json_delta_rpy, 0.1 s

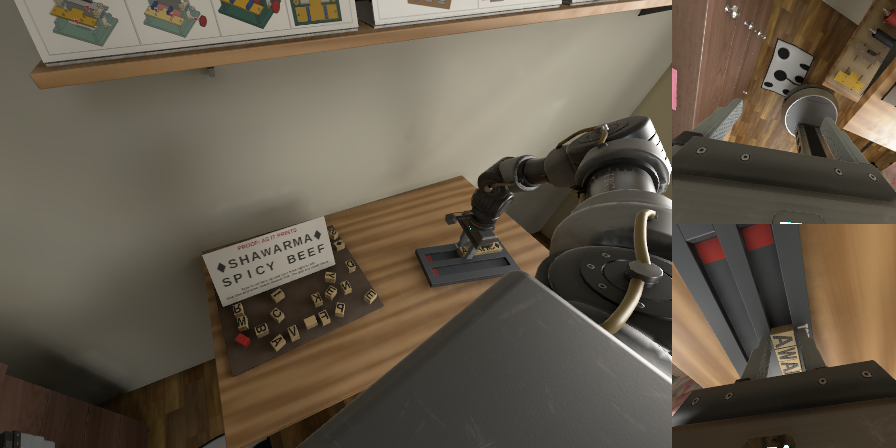R 334 -690 38, 0 0 -100, 90 -43 0, 38. L 399 345 204, 0 0 -100, 0 -100 0, 110. Base. Head -35 47. Camera 115 -46 746, 56 -39 -73, -57 -82 0

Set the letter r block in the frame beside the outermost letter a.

{"right": {"position": {"x": 0.0, "y": 1.6, "z": 6.5}, "grip": 0.40}}
